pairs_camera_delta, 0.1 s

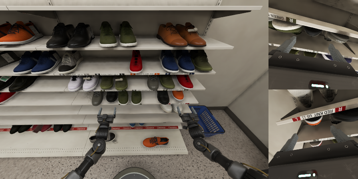R 441 163 775, 5 -67 74, -100 -3 4, 110. L -224 168 769, -3 -67 74, -100 2 -3, 110. Base. Head 0 42. Camera 1374, 0 -74 -67

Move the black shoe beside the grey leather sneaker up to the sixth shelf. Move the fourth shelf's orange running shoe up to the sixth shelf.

R: position x=+0 y=-9 z=+12 rotation rx=+0.0 ry=-0.2 rz=+0.2 | L: position x=+0 y=-8 z=+11 | base forward=+0 left=+0 turn_left=+0.0 | head pan=+0.1 tilt=+0.0
